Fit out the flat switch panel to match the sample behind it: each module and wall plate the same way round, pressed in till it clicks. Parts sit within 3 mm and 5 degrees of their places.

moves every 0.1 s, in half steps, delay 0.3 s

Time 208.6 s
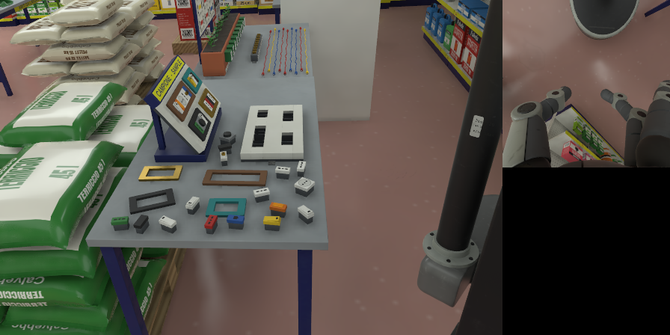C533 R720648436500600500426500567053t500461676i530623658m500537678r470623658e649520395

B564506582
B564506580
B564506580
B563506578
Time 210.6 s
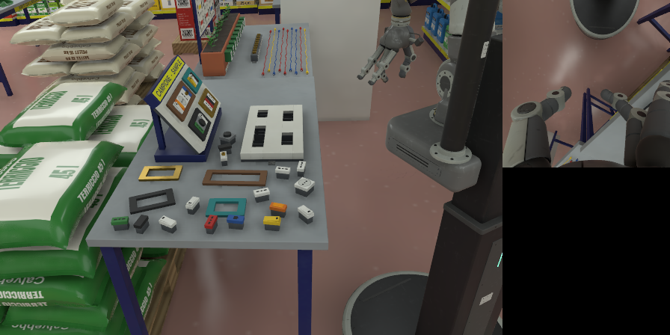C533 R614648613500600500410500456053t500461676i530623658m500537678r470623658e625520533

B531501538
B528501535
B525501530
R502498498 B522500526
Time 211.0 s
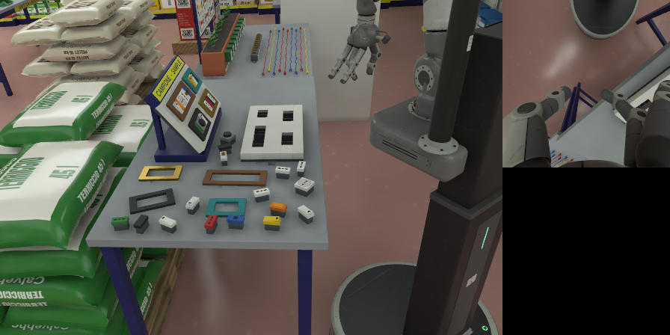C533 R592648622500600500417500445053t500461676i530623658m500537678r470623658e611520545

B519500522
R502500501 B516500521
B513500518
R502500501 B510500514
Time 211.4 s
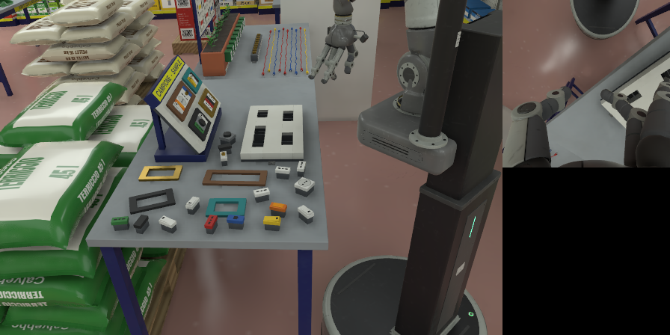C533 R572648628500600500423500436053t500461676i530623658m500537678r470623658e600520553

B507500510
hold
B501500507
B500500517
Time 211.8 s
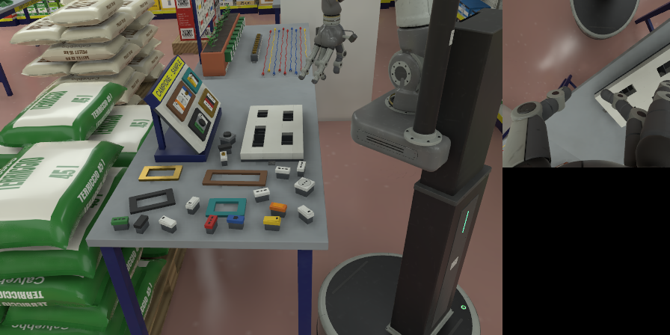C533 R563648630500600500426500432053t500461676i530623658m500537678r470623658e594520556

B500500531
B500500545
R497500497 B500500556
B499500564
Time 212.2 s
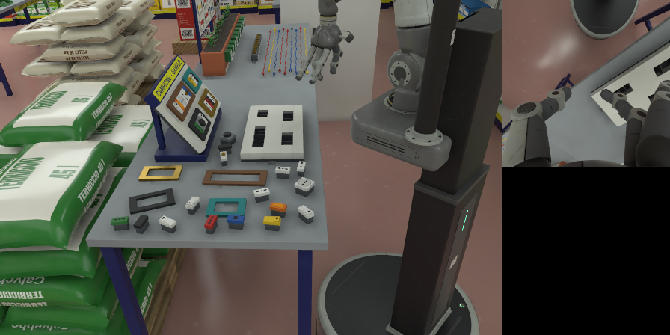C533 R559648628500600500429500430053t500461676i530623658m500537678r470623658e593520556

B499500568
B500500569
B500500565
B500500559
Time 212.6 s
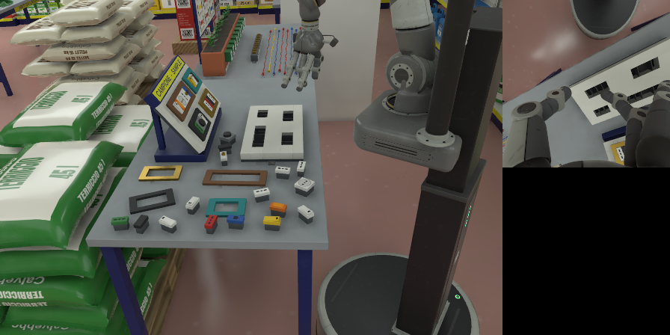C533 R541648616500600500443500418053t500461676i530623658m500537678r470623658e587520552

B500500549
B500500536
B499500520
R503500503
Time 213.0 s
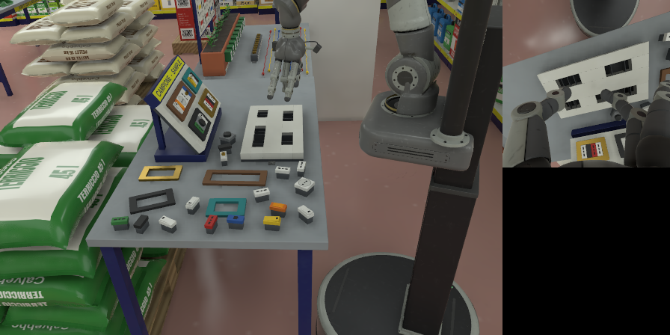C533 R524648599500600500460500409053t500461676i530623658m500537678r470623658e582520545

hold
hold
hold
hold
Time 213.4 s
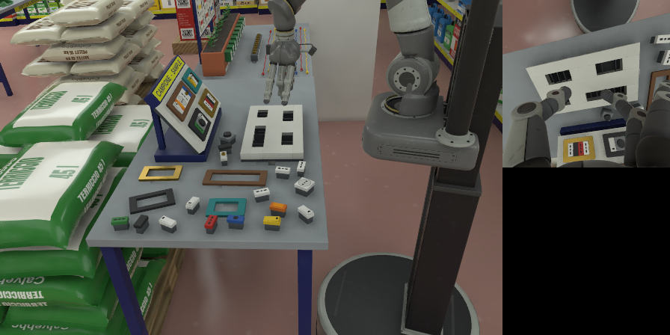C533 R521648594500600500464500407053t500461676i530623658m500537678r470623658e580520543

R486500472500506500500
R470500439500514500500
R457500412500532500500
R449500398500550500500
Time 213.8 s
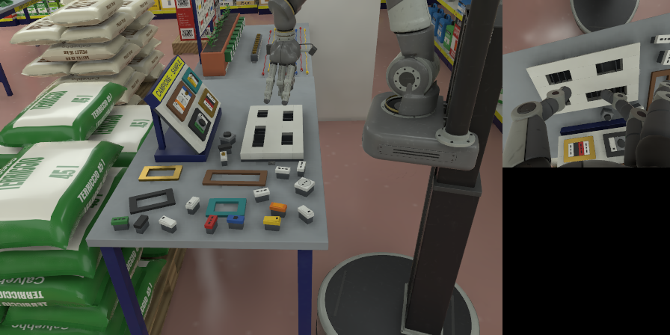C533 R521648594500600500463500407053t500461676i530623658m500537678r470623658e580520543

R449500398501558499500
R450498400500562500500
R451498401500564500500
R453500405500564500500
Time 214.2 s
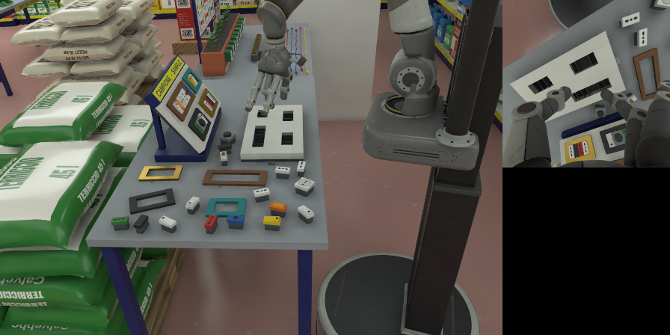C533 R510649574500600500438501422053t500461676i530623658m500537678r470623658e580519538

R453500408499564501500
R454500407499566501500
R454500407499568501500
R454500407499570499500
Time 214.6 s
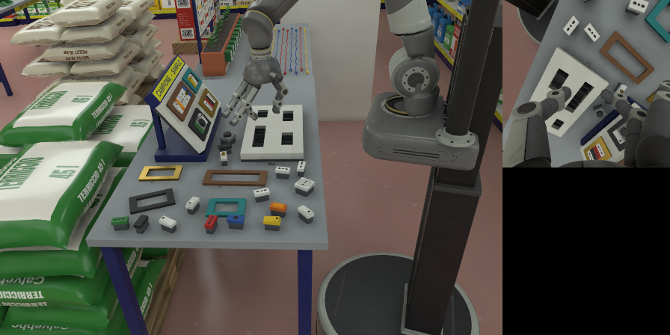C533 R499648552501600501408502461053t500461676i530623658m500537678r470623658e576520533

R452500407499572499500
R452500404499574501500
R453500403499574501500
R451500401499574501500
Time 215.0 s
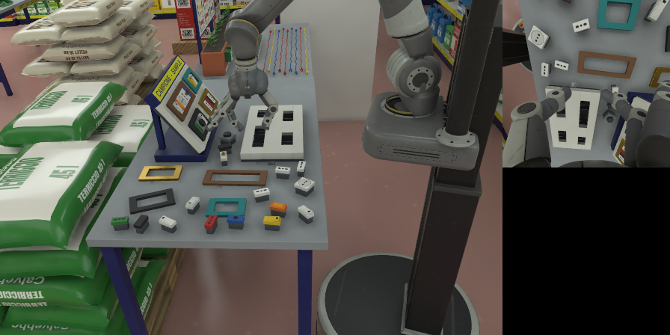C533 R489648531502600500401502514053t500461676i530623658m500537678r470623658e569522528

R451500401499574501500
R450500400499574501500
R450500397499574501500
R446504396499574501500
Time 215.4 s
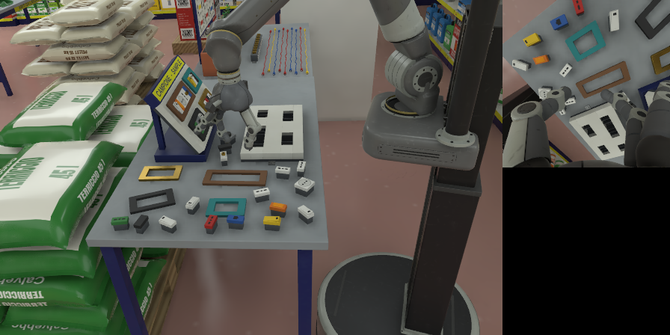C533 R478648509502600499425502566053t500461676i530623658m500537678r470623658e561526520

R447516394499574501500
R453540405499570501500e459548431
R461566422499564501500
R476592453497560503500
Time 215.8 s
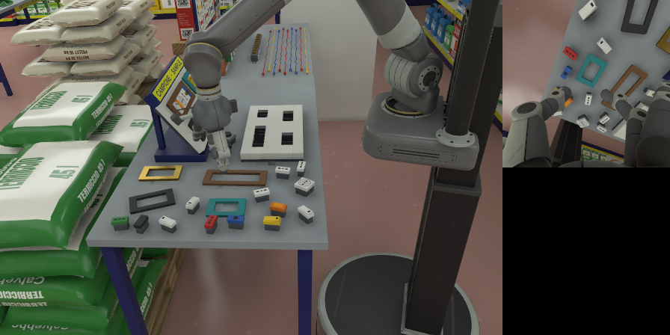C533 R466649486501600498474502597053t500461676i530623658m500537678r470623658e552533509

R490602484499550504500
R499584499499528504500
R501558501497510503500
R501528504
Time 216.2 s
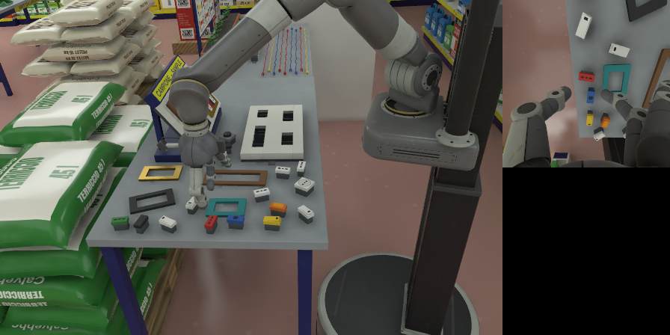C533 R459666471501600497523502597053t500461676i530623658m500537678r470623658e542544494

hold
R501498501501500501500
hold
hold
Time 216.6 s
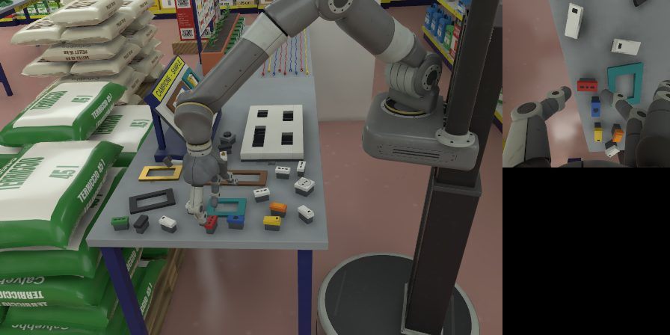C533 R459676471499600496531504595053t500461676i530623658m500537678r470623658e538550491

R500500503
hold
hold
R501516501500496500500
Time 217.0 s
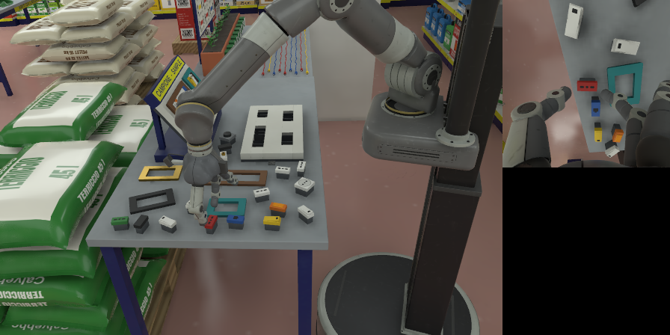C533 R459676471499600497531503595053t500461676i530623658m500537678r470623658e538550491

R503532503500494500500
R503538503500496500500
R501532501t500505499m500496500
R501524501t500506499m500495500
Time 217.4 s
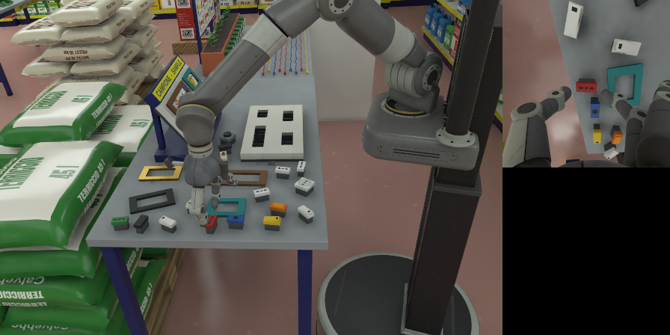C533 R459678471499600497530503595053t500461676i530623658m500537678r470623658e538550491

R500516500t500506500
R500506500t500505500m500495500
Rt500504500m500495500
Rt500501500m500499500
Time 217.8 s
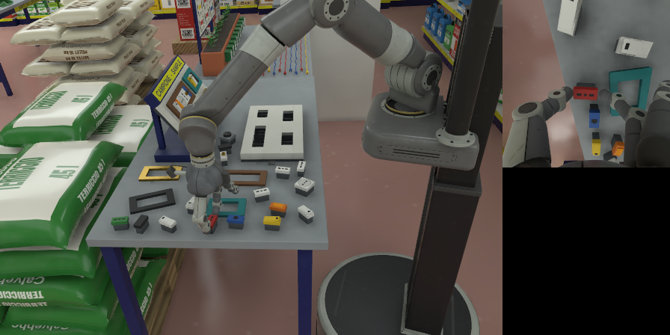C533 R459685471499600497528503596046t500464676i530623658m500534678r470623658e535554490

Rt500505499i500500499m500492498r500500499
Rt500511497i500496503m500483495r500496503
Rt500516495i500493506m500476492r500493506
R500494500500498500500i500493506r500493506
R500470500500496500500t500516495i500494504m500477492r500494504
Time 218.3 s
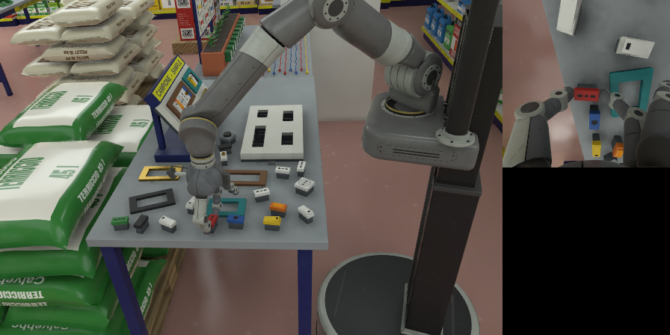C533 R459686471499600497528503596042t500467676i530623659m500532678r470623659e535554490

R504442507500494500500i500495504r500495504
R517430537500484500500i500495503r500495503
R530436569500476500500t500515496i500494504r500494504
R539458592501470501500
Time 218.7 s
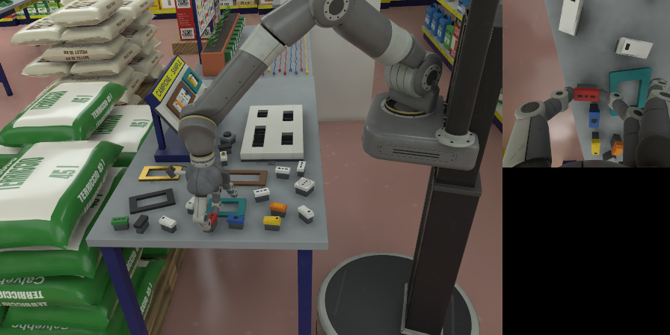C533 R459683471499600497527503596039t500468675i530613667m500530678r470613667e536552491

R546482602501466501500i500495503r500495503
R549496607501466501500
R547498609503464500500
R547498609503462500500
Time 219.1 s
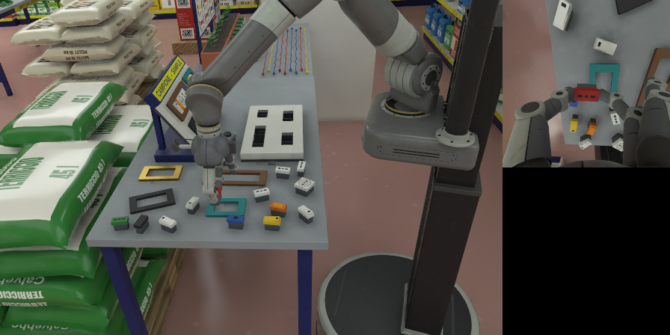C533 R464671482498600497514503599039t500468675i530607671m500530678r470607671e544540500

R547500609501462501500i500498501r500498501
R549500607501462501500
R550500609501460501500
R549500607500460503500
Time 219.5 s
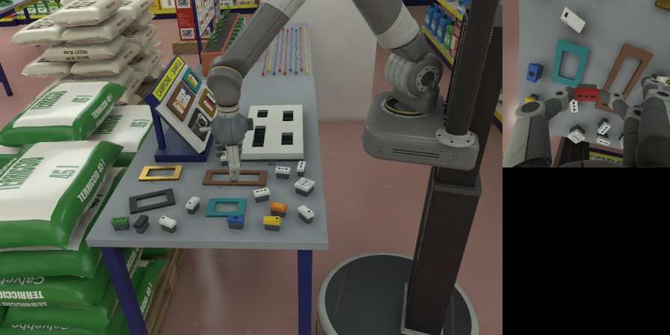C533 R476669509497600498482502598039t500468675i530603673m500530678r470603673e550532514

R547500609500460503500
R547500609501458501500
R547500609501458501500
R549500607499460501500
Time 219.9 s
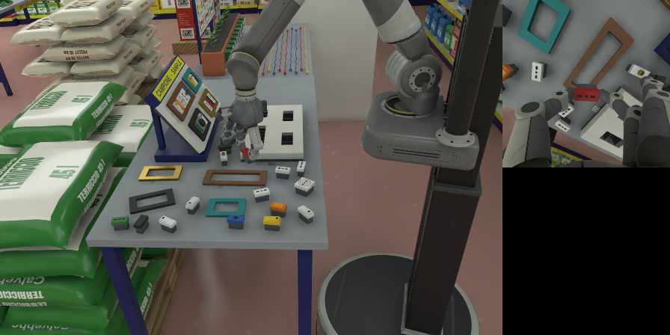C533 R487669533495600497452501588039t500468675i530601674m500530678r470601674e556527527

R550500609499460501500
R547498609500460503500
R546498607501462501500
R546500607500464500500
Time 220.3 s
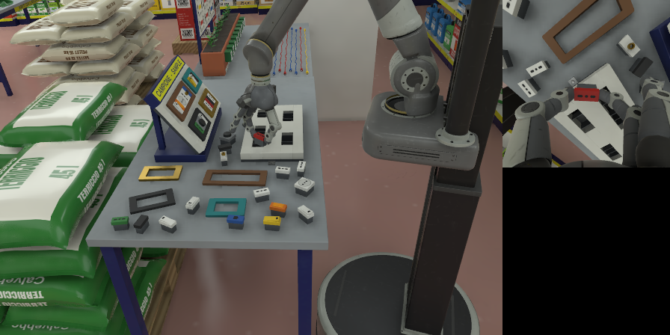C533 R496669554494600495429499571039t500468675i530601674m500530678r470601674e562525540

R547502609499464501500
R549502610499466501500
R547500609499468501500
R546504604499470501500
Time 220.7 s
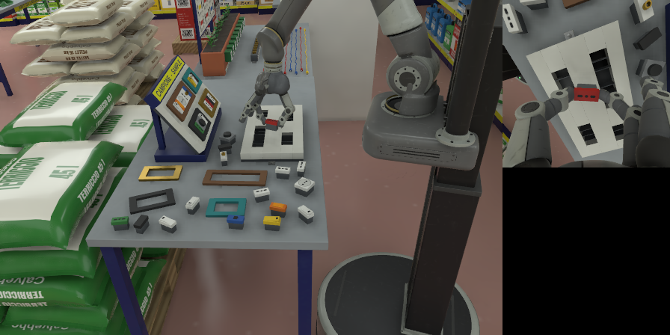C533 R508669582495600493410498543039t500468675i530601674m500530678r470601674e566526551

R541512595500474500500
R530526566500484500500
R514534534
R504522513
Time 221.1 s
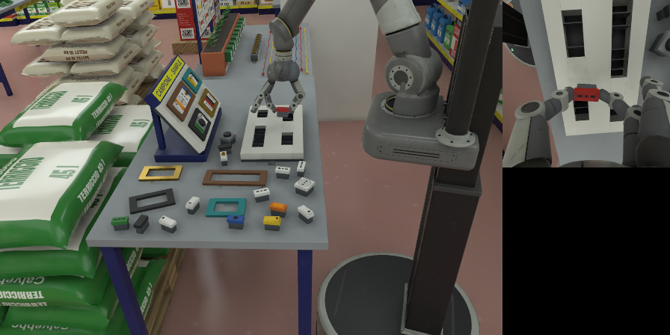C533 R519670606495599489402497519039t500468675i530601674m500530678r470601674e569529564

R501506501503500500500
hold
hold
hold
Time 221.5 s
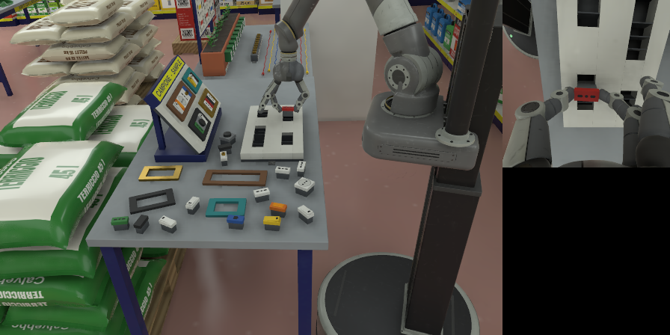C533 R523675616496599488401497512039t500468675i530601674m500530678r470601674e569534572

R500504503500496503500
R503508506500494506500
R504510507
R504508504501500501500
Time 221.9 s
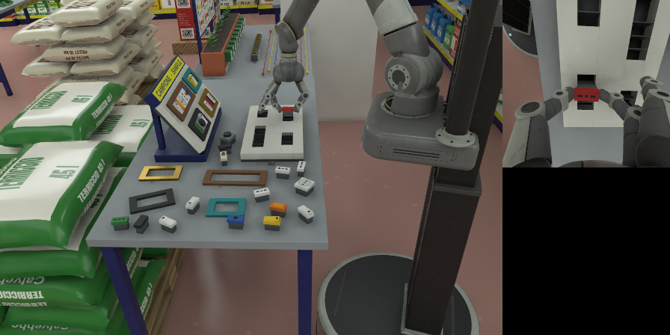C533 R523676616496599489401497512039t500468675i530601674m500530678r470601674e569533572

R500506497510500496500
R496506493516500490500
R496504493511500491500
hold
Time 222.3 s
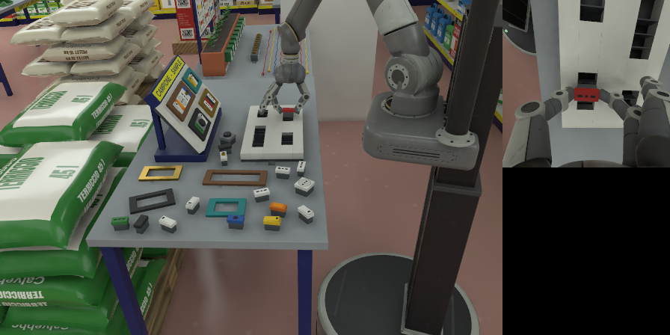C533 R524677617494599489401495509039t500468675i530601674m500530678r470601674e569534574

hold
hold
hold
hold
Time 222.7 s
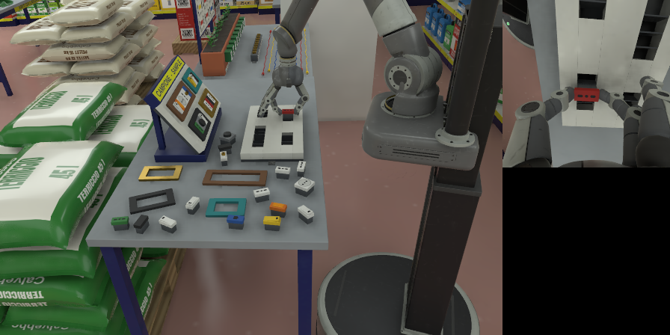C533 R523678616499600497400499509039t500469675i530601674m500530678r470601674e566534569

R499504499504500499500t500508498i500499500m500488497r500499500
R496506496507500496500t500499500i500501500m500499500r500501500
R497506494t500498500i500501500m500501500r500501500
Rt500497500m500503500
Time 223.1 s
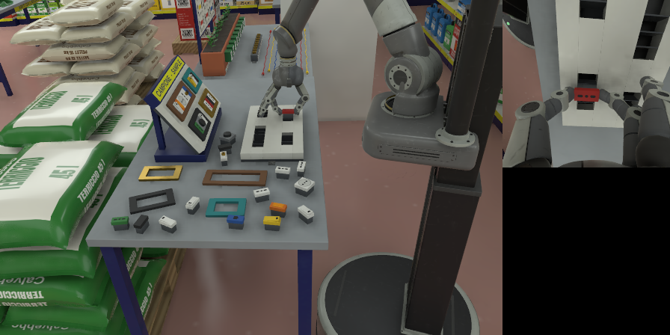C533 R523678616499600497400499509039t500469675i530601674m500531678r470601674e566534569

R501496501t500497500i500499500m500504500r500499500
R501488501t500495500i500506496m500505500r500506496
R507470499500500497500t500495500i500510494r500510494
R517456497500500494500i500513491r500513491
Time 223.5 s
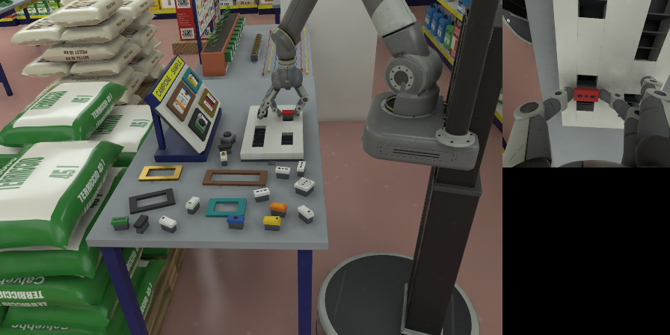C533 R523679615501600500400501509042t500466675i530603674m500532678r470603674e564534568

R535470498499500493500i500512492r500512492
R547492498499500490500i500510492r500510492
R534506500i500510492r500510492
R514512500i500507494r500507494
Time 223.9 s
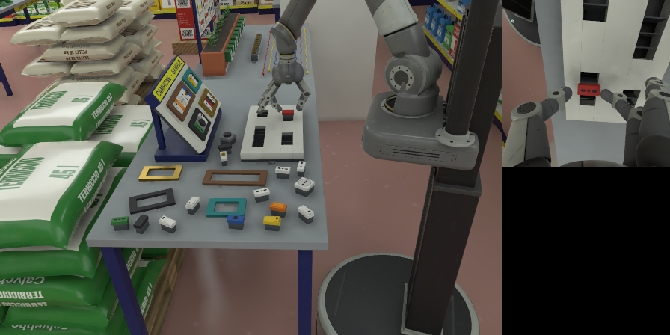C533 R525673615502600500400502509052t500462676i530610669m500537678r470610669e566531565

R504518499i500505496r500505496
R501522499
R500524497
R500522497m500502501
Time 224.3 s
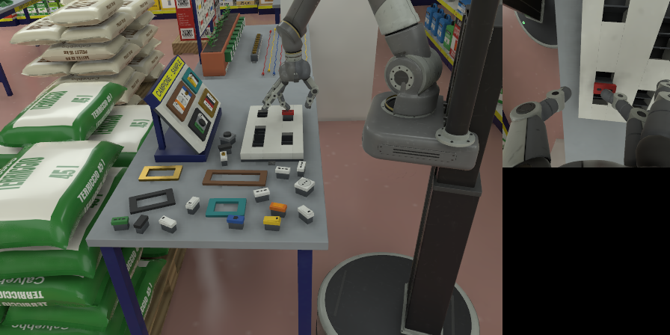C533 R532673615506600500401506509053t500461675i530621660m500537678r470621660e568530564

R501522496
R503522497
Rm500503502
Rm500503503
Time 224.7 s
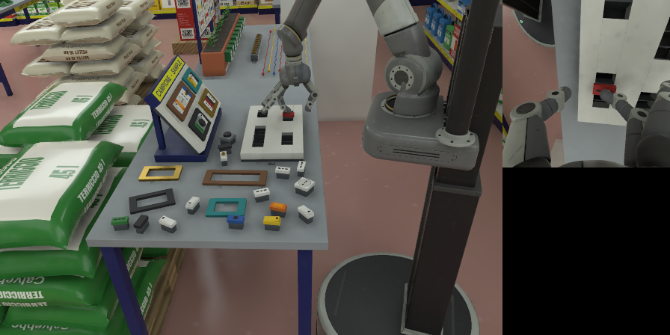C533 R532677615506600500401506509051t500461675i530625657m500535676r470625657e566531566

Rm500504503
hold
R501512496m500504503
R501500496
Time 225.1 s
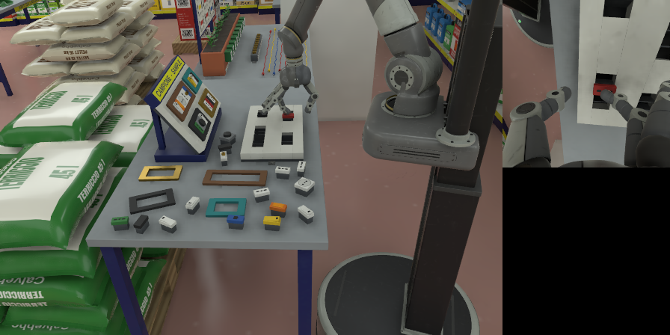C533 R532678615505600500401505509052t500461675i530625657m500536676r470625657e566532566

R501486493m500505503
R498472470499508496500m500504502
R496462445500520500500m500499500
R495474414500542503500m500497498
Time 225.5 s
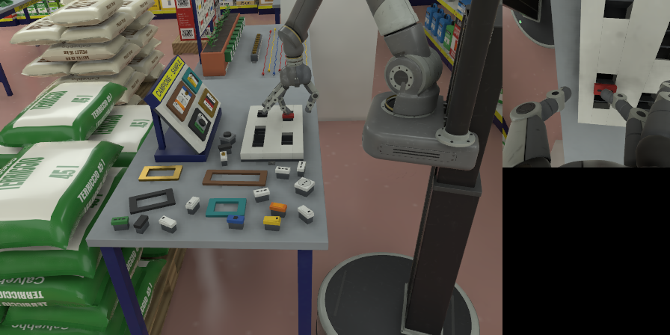C533 R532677615505600500401505509054t500461675i530625657m500538679r470625657e567531566

R495488394501562504500
R494498393503570506500
R494500398503570506500
R495500408503566506500
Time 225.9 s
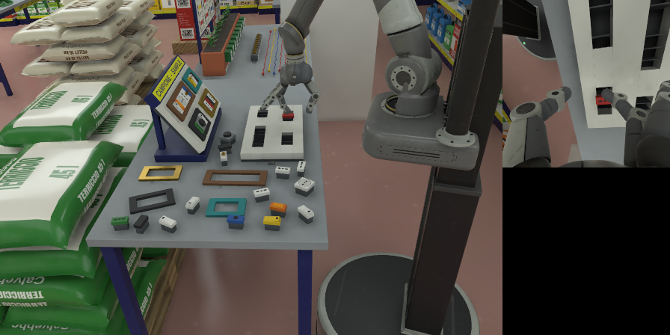C533 R532671603505600499404505527055t500461675i530625657m500539679r470625657e570526557

R495500417501560504500
R495500422503558503500
R494500429504554501500
R495500431503550503500
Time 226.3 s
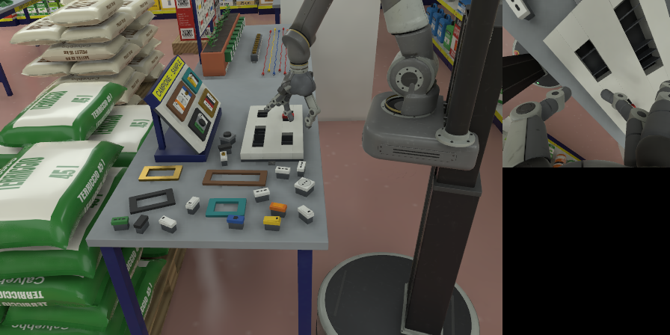C533 R530671578499600501435499576053t500461675i530624657m500537678r470625657e575521543

R495500431503550503500
R497500429504550501500
R494500429504550501500
R495502425503550500500
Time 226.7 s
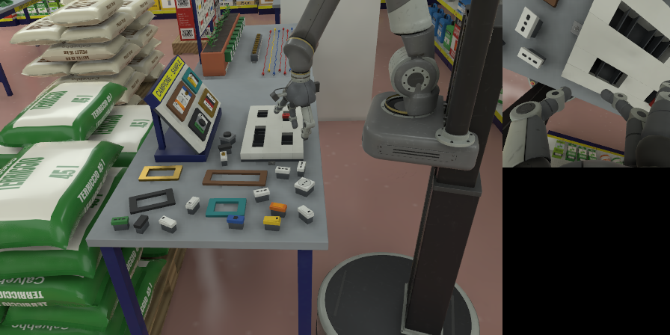C533 R529671562499600505471495596053t500461675i530624657m500537678r470624657e578519535

R495506419504548499500
R494510418504546499500
R494520435503532500500
R497530460500514500500
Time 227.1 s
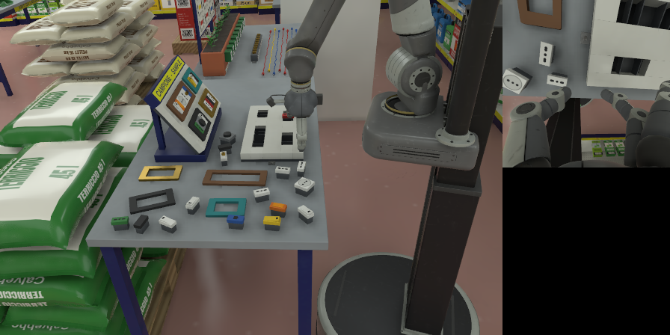C533 R528671546501600509510491599053t500461675i530624657m500537678r470625657e579519528

R500522483497506500500
hold
R501500499
hold
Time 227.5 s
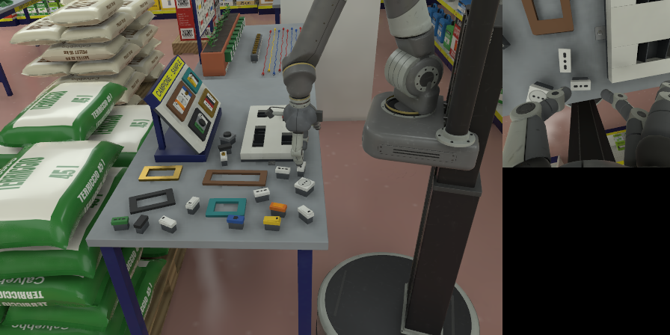C533 R527676533504599511530489595053t500461675i530624657m500537678r470624657e573521522

hold
hold
hold
R497516497500496500500
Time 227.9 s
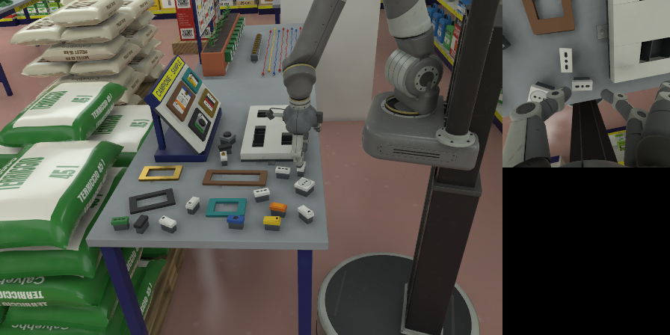C533 R527676533504599510530490595053t500461675i530624657m500537678r470624657e572521522

R497530494500492500500
R499536496
R500532497t500504500m500496500
R500524500m500495500
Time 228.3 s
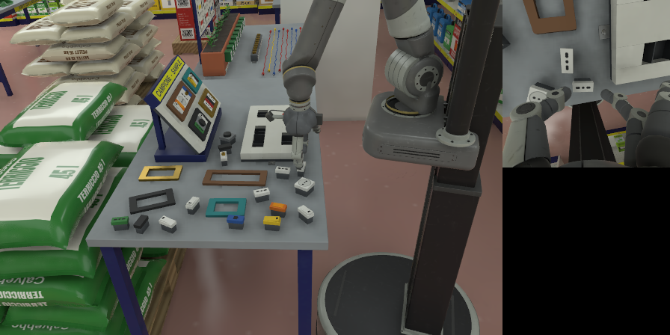C533 R527679532503599510528490595053t500461675i530624657m500537678r470624657e570521522

R500514500t500504500
R500506500t500504500m500495500
Rt500504500m500495500
Rt500504500m500495500
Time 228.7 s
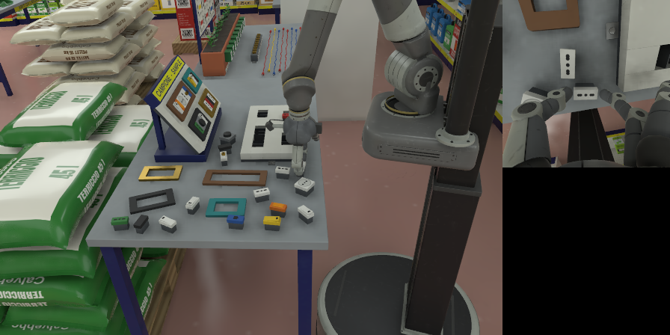C533 R527685532503599510527489596047t500463676i530624657m500534678r470624657e562525520

Rt500502500m500497499
Rt500507498i500497502m500488496r500497502
Rt500513496i500493506m500479493r500493506
R500496500500498500500t500515496i500493506m500477493r500493506
R501468501501494501500t500516496i500492506r500492506
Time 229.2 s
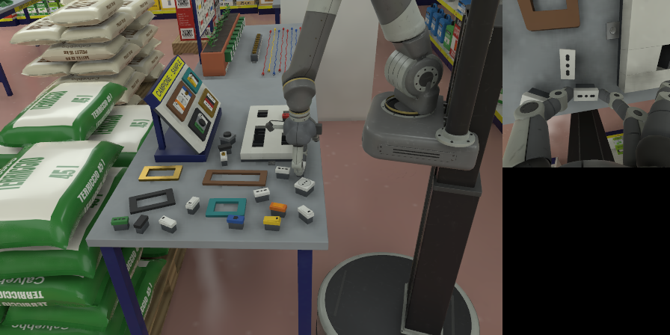C533 R527685532503599510527490596042t500466676i530624657m500531678r470624657e562525520

R500440508501486501500i500492506m500478493r500492506
R499430541501464501500i500492506r500492506
R497438576503446503500i500492505r500492505
R496462586501444504500i500492505r500492505
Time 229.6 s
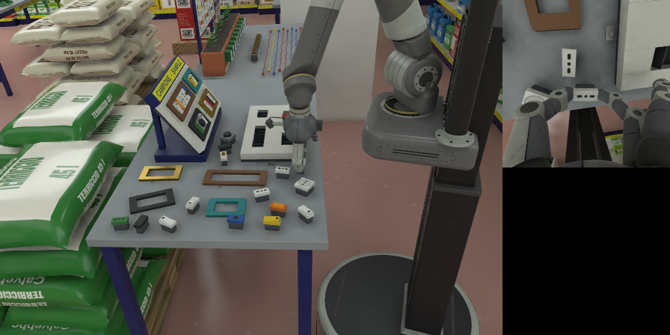C533 R526681532502599510523489597039t500467675i530615665m500529677r470615665e565523520

R499486581501448501500
R498496576503450503500i500493504r500493504
R495498571503454503500
R499498564503458503500
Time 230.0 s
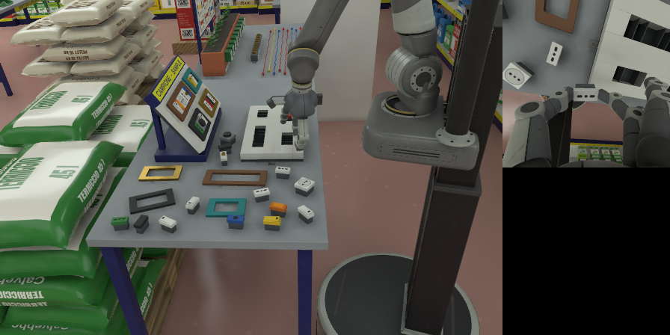C533 R526669548495599510486489598039t500467675i530606671m500529677r470606671e582518528

R499500561500460503500i500497502r500497502
R497500559500460503500
R497500559501460504500
R499500558501462504500i500500499r500500499
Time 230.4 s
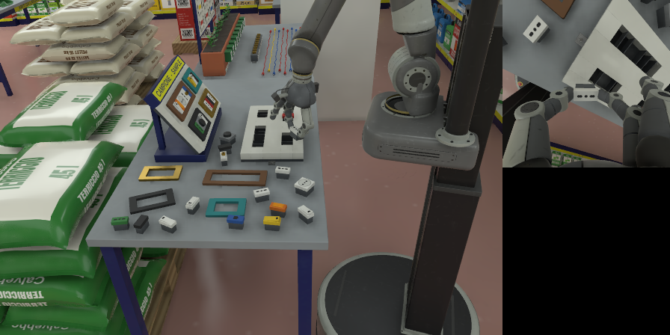C533 R525669563489599509453487587039t500467675i530600674m500529677r470600674e582518533

R497500557500462503500
R496500561500460503500
R497500568500458503500i500497501r500497501
R499500572499456501500
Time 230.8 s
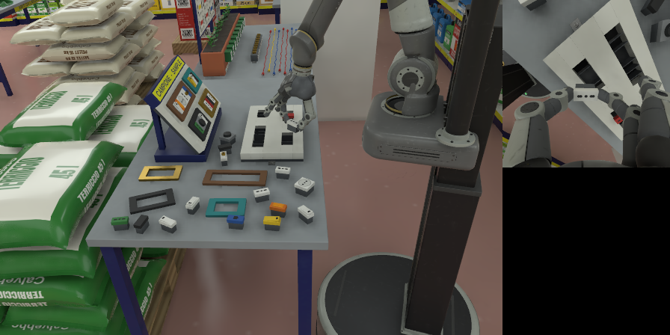C533 R525669576485599505429486569039t500467675i530598675m500529677r470598675e581519539

R496502578497452503500
R495506593497448503500
R495512602497450503500
R497526574499468501500
